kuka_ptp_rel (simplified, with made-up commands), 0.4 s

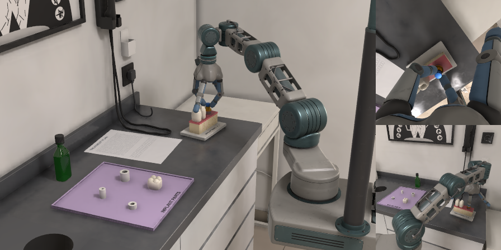R joints 67 -25 50 40 -73 90 -146, 513 -407 108, 0 0 -100, -100 6 0, 14, tips 0 -17 158, 124 0 138, 0 17 159, -124 0 138. Torso joints 585. Camera -52 1443 837, 30 -87 -39, -95 -33 -1

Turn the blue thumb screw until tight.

PTP_REL {A1 4.89, A2 -6.94, A3 0.04, A4 -0.01, A5 7.77, A6 0.05, A7 26.88}
GRIP(0.0)
SET_thumb({thumb_x 0.0, thumb_y 2.6, thumb_z -2.0})
SET_index({index_x -6.8, index_y 0.0, index_z 5.7})
SET_middle({middle_x 0.0, middle_y -3.9, middle_z -2.7})
SET_ring({ring_x 6.2, ring_y 0.0, ring_z 5.2})
